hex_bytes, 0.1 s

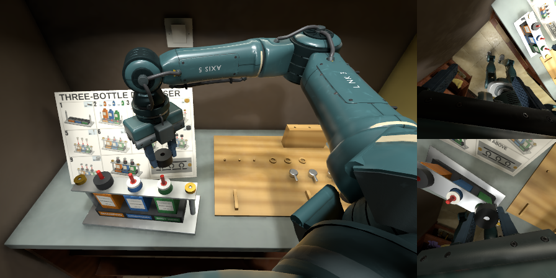R -108 338 321, 0 100 0, 76 0 65, 42. L -381 9 17, 0 100 0, 82 0 58, 110. Base. Head -35 41. Camera 551, 0 66 75, 100 0 0

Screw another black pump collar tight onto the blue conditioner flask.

8A87357FA8037FE62EB34800800800800800800000800800800800800
